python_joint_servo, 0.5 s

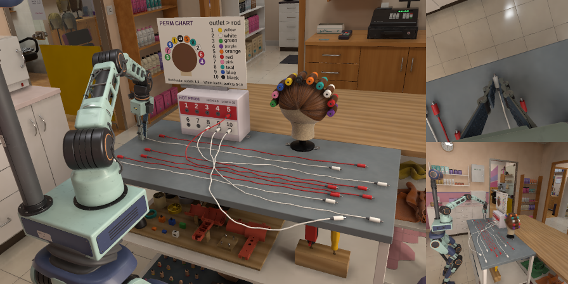R joints -28 61 -7 57 18 59 -73, 627 322 25, 0 18 -98, 100 -3 -1, 12. Torso joints 318. Base. Camera -585 -711 702, 79 43 -43, 45 -89 -8
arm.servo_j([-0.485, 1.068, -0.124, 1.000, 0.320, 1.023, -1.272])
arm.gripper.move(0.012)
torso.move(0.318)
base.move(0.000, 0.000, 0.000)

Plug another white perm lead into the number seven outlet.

arm.servo_j([-0.505, 0.935, -0.220, 1.182, 0.385, 0.963, -1.059])
arm.gripper.move(0.000)
